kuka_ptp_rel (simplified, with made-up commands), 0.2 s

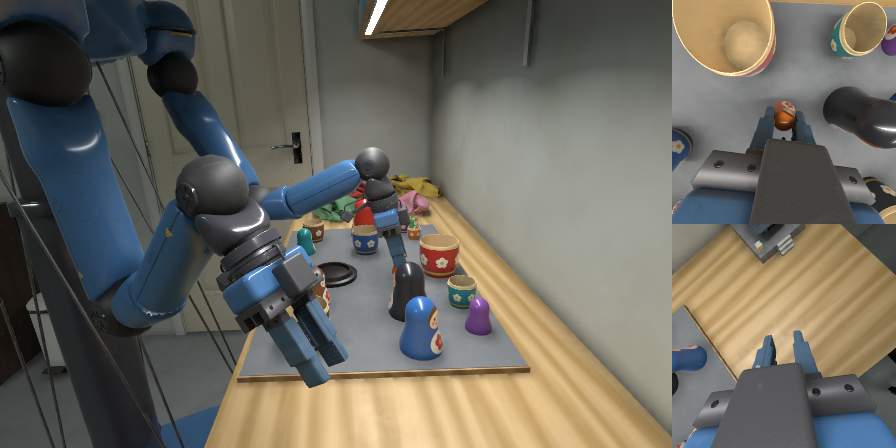R joints 30 5 133 0 -102 0, 460 -436 175, 51 -29 -81, -50 -87 0, 28. L joints -19 25 90 -2 -100 9, 602 47 80, 26 -4 -97, -16 -99 0, 28. Torso joints 642. Base. Camera 498 -786 449, -4 95 -32, 100 3 -6

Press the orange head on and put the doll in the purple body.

L: PTP_REL {A1 4.30, A2 1.56, A3 2.93, A4 0.66, A5 -4.32, A6 -2.41}
L: GRIP(1.0)
